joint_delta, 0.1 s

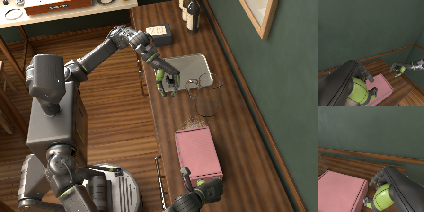R joints 66 64 -47 87 97 -61 27, 569 -306 156, 4 61 -79, 100 0 5, 17, tips 15 24 124, 16 67 125, 7 44 74, -10 41 66, -21 39 59. L joints 106 29 -63 96 89 -71 76, 471 -38 366, -10 -66 -75, -98 19 -4, 6, tips 16 -31 123, 16 -60 124, 6 -43 73, -10 -40 65, -21 -39 59. Torso joints 374. Base. Camera 384 -753 1243, 4 60 -80, 99 -14 -6

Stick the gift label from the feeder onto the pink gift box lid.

R501500500499500499500501t500500500i500502500m500500500r500500500l500500500 L456571560504581539388512t500508502i499490502m500500501r500500501l500500501 T499 B500500500
